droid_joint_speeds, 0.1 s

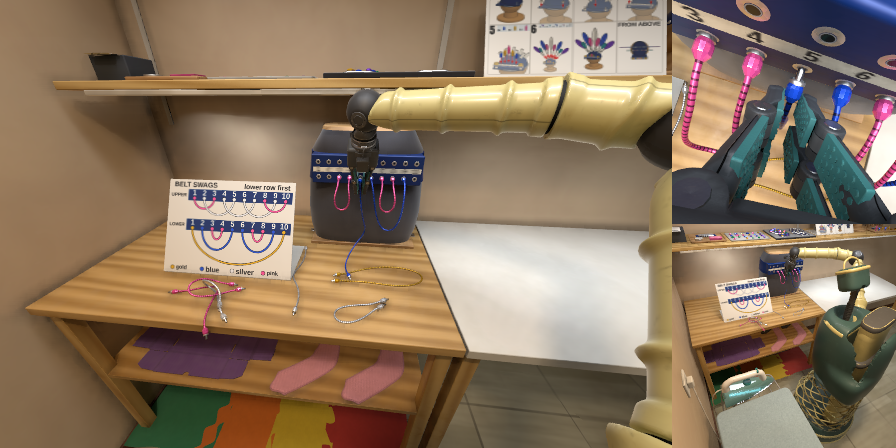R joints 138 38 60 99 -79 -77 67, 803 -195 1064, 44 -10 -89, -23 -97 0, 12. Torso joints 414. Head -9 28. Camera 140 -15 1290, 87 -14 -47, -16 -99 0

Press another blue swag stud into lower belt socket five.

[-0.01, 0.00, 0.00, -0.02, 0.00, 0.00, -0.02, 0.92, 0.000, 0.00, 0.00]
